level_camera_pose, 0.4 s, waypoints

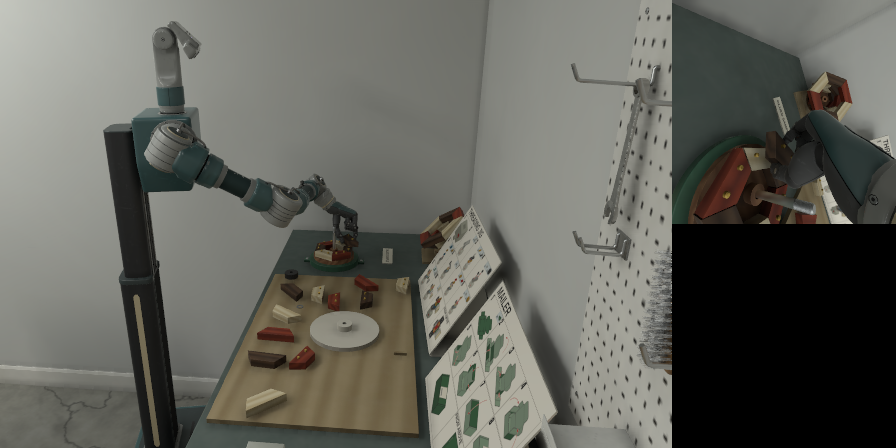R 44 713 1774, 16 92 -35, 92 -1 40, 17, tips 15 24 124, 15 67 125, 7 45 63, -10 43 55, -22 42 51. Base. Camera 1648, 0 35 94, 100 0 0
R511678693516592465592499540017t500500500i500500500m500500500r500500500l500500500 B500500500

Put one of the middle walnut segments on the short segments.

R511680693516592465592499540002t502516497i502485496m500500501l501500501
